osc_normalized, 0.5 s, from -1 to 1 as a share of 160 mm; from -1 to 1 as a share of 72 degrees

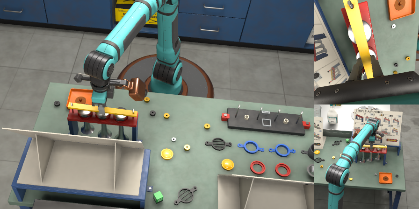R 659 -285 203, 0 0 -100, -100 10 0, 23. Camera 1609 -146 1374, -64 4 -77, 0 100 5

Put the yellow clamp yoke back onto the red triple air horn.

[0.000, 0.001, -0.007, 0.005, -0.001, -0.001, 0.32]
